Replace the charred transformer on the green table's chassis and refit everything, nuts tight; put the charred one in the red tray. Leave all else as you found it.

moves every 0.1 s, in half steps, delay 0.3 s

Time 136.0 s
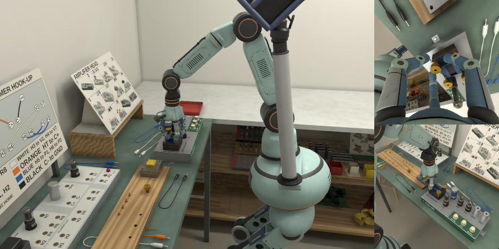C526 R485675586501600500468500595036t500475646i521512647m475512647e555561585

Rm498500500
R500500500500506500500t500505500i496498500m503497500
R500500500500544500500
R502500501500582500500t500505500i496497500
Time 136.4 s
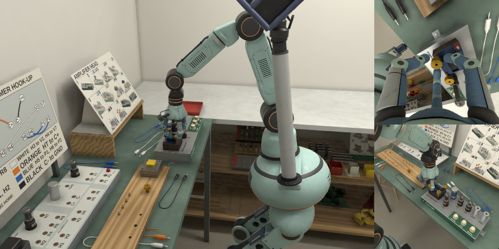C526 R486675587500600500468500595033t500475646i522513646m480513646e556560585

R502502501500600500500t500505500i496497500m503498500
R500502500500596500500t500502500i496497500m503498500
R500500500500558500500t500499500i496498500m503498500
R500500500500512500500t500502499i498500499m501499500
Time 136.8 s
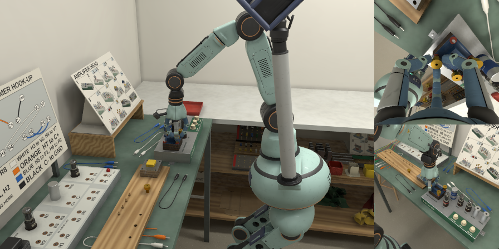C526 R486675587500600500509500600024t500480647i518510647m483510646e556560585

R500500500500456500500t500507497i492497496m506495496
R500500500500410500500t500512495i486493492m512492493
R500500500500392500500t500514494i484490491m516491491
R500500500500390500500m516492491
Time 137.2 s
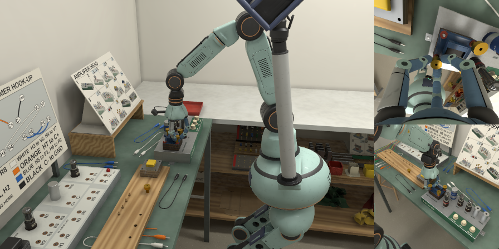C526 R486675587500600500530500595021t500482647i516509647m484509646e556560585

R500498500500388500500
R500498500500388500500i486489491
R500500500500390500500m515492492
R500498500500390500500
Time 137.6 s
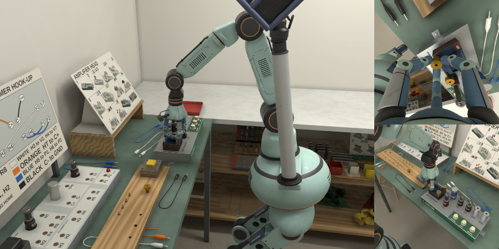C526 R486675587500600500459500591018t500483646i514509646m485509646e556560585

R500498500500388500500
R498500499500388500500
R498498499500390500500
R500498500499388502500
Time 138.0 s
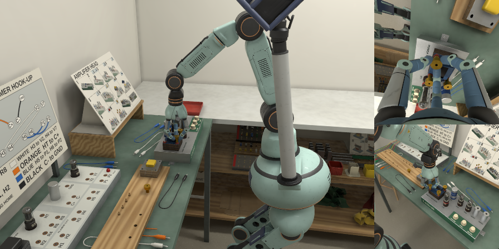C526 R486675587500600500402500521018t500483646i515509646m486509646e556560585

R500500500499388502500
R500498500502390501500
R500498500502390501500
R500500500500390500500
